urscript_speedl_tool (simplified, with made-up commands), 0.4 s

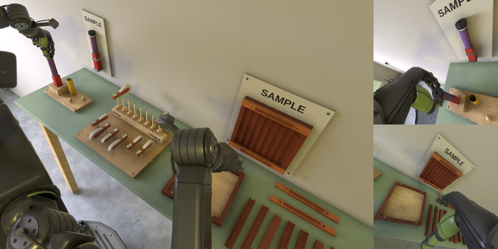R 111 513 352, 1 100 0, 74 -1 67, 96, tips 15 -12 123, 21 106 124, 4 106 125, -13 107 122, -28 104 102. L -529 570 947, 0 100 -1, 12 -1 -99, 23, tips 17 -28 124, 23 -66 125, 5 -65 125, -10 -41 59, -21 -40 53. Base. Camera 772, 6 70 71, 100 -9 0

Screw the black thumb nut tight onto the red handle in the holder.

right: speedl(in_tool([0.000, 0.001, 0.000, 0.00, 0.00, 0.00]), a=5)
right: rq_move(0)
right: set_thumb([0.000, 0.000, 0.000])
right: set_index([0.000, 0.000, 0.000])
right: set_middle([0.000, 0.000, 0.000])
right: set_ring([0.000, 0.000, 0.000])
right: set_little([0.000, 0.000, 0.000])
left: speedl(in_tool([-0.001, 0.001, -0.003, 0.00, 0.00, 0.79]), a=5)
left: rq_move(233)
left: set_thumb([0.000, 0.000, 0.000])
left: set_index([0.000, 0.000, 0.000])
left: set_middle([0.000, 0.000, 0.000])
left: set_ring([0.000, -0.002, -0.004])
left: set_little([-0.001, -0.002, -0.003])
set_base([0.000, 0.000, 0.000])
